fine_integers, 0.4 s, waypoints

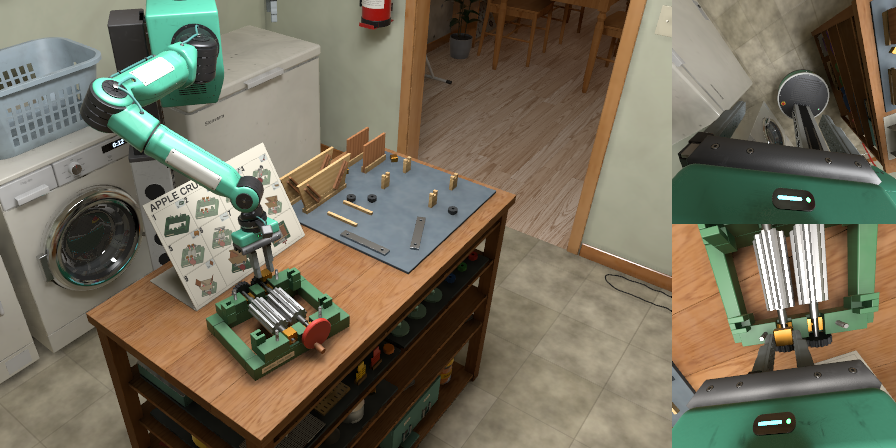R 166 -756 114, 10 -18 -98, -89 -45 -1, 26. L 352 278 429, -1 0 -100, 0 -100 0, 110. Base. Camera 69 -2018 1138, 18 80 -58, 98 -22 0
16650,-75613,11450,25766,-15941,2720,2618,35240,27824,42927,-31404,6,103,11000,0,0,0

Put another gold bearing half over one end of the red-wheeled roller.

16593,-75617,10370,25753,-15922,2753,1218,35231,27839,42916,-31390,-8,27,11000,-4,-2,-4
